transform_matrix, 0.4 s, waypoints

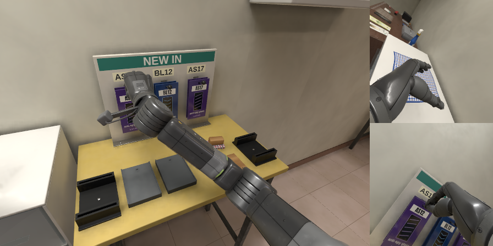R 690 -106 256, 82 0 -57, 57 0 82, 0, tips 15 41 124, 23 47 125, 6 48 123, -10 41 60, -21 41 54. L 592 319 221, 98 -1 -18, -1 -100 1, 96, tips 15 12 123, 21 -105 124, 4 -106 126, -13 -107 122, -28 -105 102. Base. Head -24 29. Camera 121 -36 502, 75 -36 -55, -40 -91 4
right matrix: -0.002 0.566 0.825 0.690 1.000 -0.001 0.003 -0.106 0.002 0.825 -0.566 0.256; gripper: 0.000; thumb: 0.015 0.041 0.124; index: 0.023 0.047 0.125; middle: 0.006 0.048 0.123; ring: -0.010 0.041 0.060; little: -0.021 0.041 0.054
left matrix: 0.176 -0.007 0.984 0.592 0.011 -1.000 -0.009 0.319 0.984 0.013 -0.176 0.221; gripper: 0.096; thumb: 0.015 0.012 0.123; index: 0.021 -0.105 0.124; middle: 0.004 -0.106 0.126; ring: -0.013 -0.107 0.122; little: -0.028 -0.105 0.102
base: 0.000 0.000 0.000
head: -0.419 0.501

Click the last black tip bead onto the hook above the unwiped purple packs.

right matrix: -0.001 0.572 0.820 0.702 1.000 -0.001 0.002 -0.106 0.002 0.820 -0.572 0.239; thumb: 0.018 0.063 0.115; index: 0.021 0.039 0.121; middle: 0.005 0.041 0.120; ring: -0.011 0.043 0.057; little: -0.022 0.042 0.052
left matrix: 0.177 -0.007 0.984 0.591 0.011 -1.000 -0.009 0.319 0.984 0.013 -0.177 0.222; index: 0.021 -0.106 0.124
